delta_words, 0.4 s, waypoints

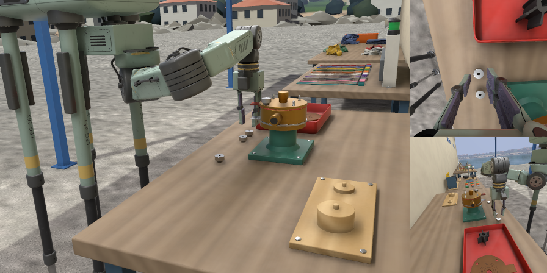R 123 294 1155, 0 100 0, 88 0 -47, 33. Base. Camera 350, -1 29 96, 100 5 0

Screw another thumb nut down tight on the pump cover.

R down 31 cw 1 B500500500
